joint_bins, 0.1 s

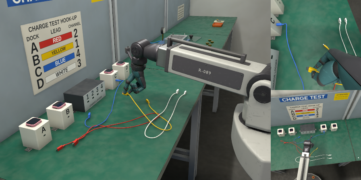R joints 28 96 24 -4 -81 119, 571 -267 86, 65 20 -73, -55 -55 -64, 0, tips 16 45 121, 16 64 122, 7 33 71, -8 28 65, -17 31 57. Torso joints 568. Base. Camera 337 856 590, 15 -90 -40, -99 -15 -3

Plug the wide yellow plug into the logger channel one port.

132 127 128 145 131 121 1 128 128 128 128 128 128 128 128 128 128 128 128 128 128 128 128 128 128 128
